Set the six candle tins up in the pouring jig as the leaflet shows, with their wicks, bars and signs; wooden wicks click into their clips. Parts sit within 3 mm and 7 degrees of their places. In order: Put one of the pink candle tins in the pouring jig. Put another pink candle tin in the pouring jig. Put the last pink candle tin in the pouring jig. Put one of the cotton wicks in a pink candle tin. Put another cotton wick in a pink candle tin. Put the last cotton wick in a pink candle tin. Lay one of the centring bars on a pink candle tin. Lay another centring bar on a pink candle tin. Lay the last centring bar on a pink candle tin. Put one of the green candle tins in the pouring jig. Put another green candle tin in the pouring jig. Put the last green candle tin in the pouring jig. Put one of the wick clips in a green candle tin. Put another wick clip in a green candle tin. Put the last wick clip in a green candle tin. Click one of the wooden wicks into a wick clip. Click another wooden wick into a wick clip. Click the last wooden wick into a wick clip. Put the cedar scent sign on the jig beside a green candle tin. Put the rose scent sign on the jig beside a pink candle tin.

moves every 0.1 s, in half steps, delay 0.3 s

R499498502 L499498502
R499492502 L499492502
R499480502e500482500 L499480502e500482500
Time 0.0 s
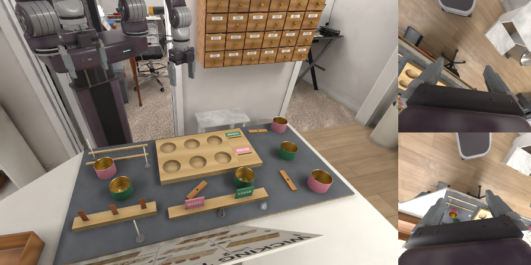C538 R410566417500600500568500573094e373457444 L485589450500600499568500573094e458475482

R499462502e500464500 L497462501e500464500
R497450501e499454502 L497450501e500454500
R497446501e496454504 L499446502e498452504
R499452502e497456501 L499450502e499454502
R499462502e504458496 L499462502e502460496
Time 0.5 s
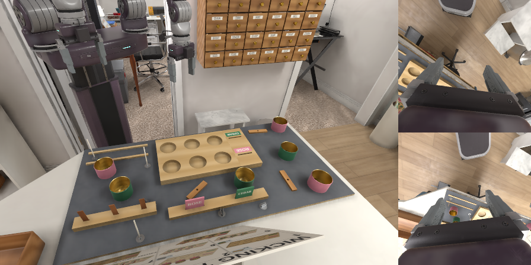C538 R410561417500600500568500573094e373453444 L485583450500600499568500573094e458471483

R499476502e511466492 L499478502e505472494
hold
hold
hold
hold
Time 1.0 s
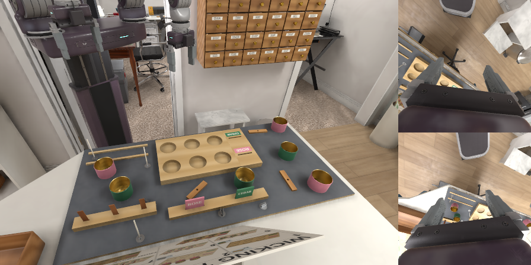C538 R410551417500600500568500573094e373442444 L485574450500600500568500573094e458461482

L496496503
B502501498
B507504493
B516509486
B525514477
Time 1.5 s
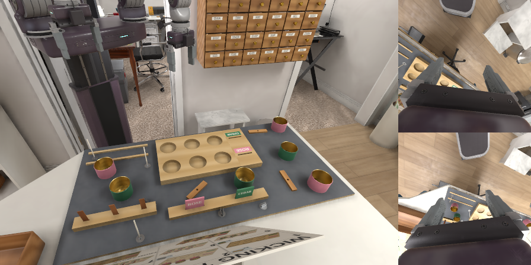C538 R410551417500600500568500573094e373442443 L484574450500600499568500573094e458460482

B533519470
B541522463
B547525458
B553528452
B557531448
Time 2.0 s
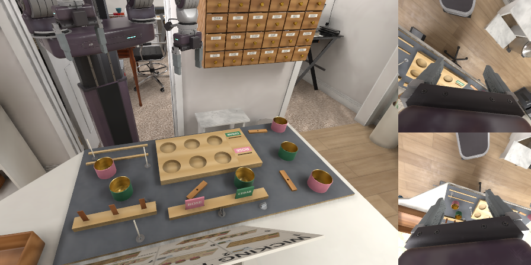C538 R416551412500600500573500568094e381442441 L493573439501600499573500568094e467460475

B560532445
B564533443
B564533443
B563532444
B561532445
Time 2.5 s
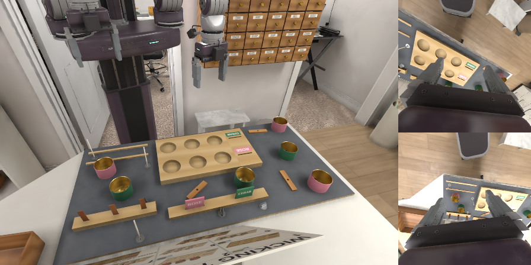C538 R430551399500600500583500555094e401442433 L510573413500600499583500555094e492460451

B558531447
B552528452
B547525457
B541522463
B533518470
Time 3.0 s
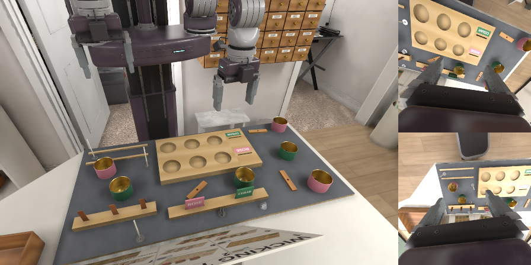C538 R445551377500600500593500535094e422442419 L526574373500600500594500535094e515460418

B525514477
B516509485
B508505493
hold
hold
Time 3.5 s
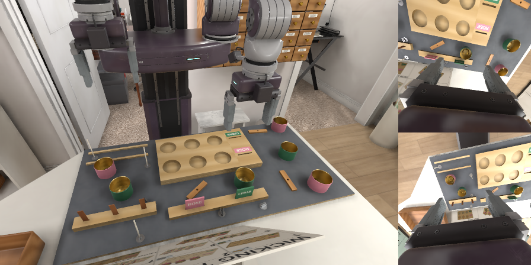C538 R450551365500600501597500525094e433441408 L531574352500600500597500524094e525460395

hold
hold
hold
hold
hold
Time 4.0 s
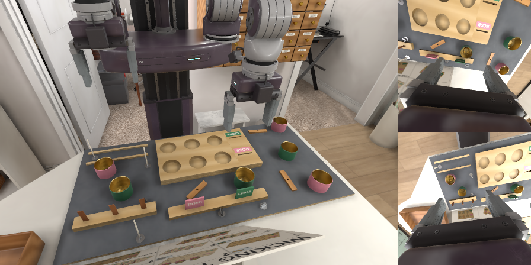C538 R450551365500600500597500524094e434441407 L530573351500600499597500524094e526460393

hold
hold
hold
R494518499500500500478 L520510501500500500478
R486538497 L541524498
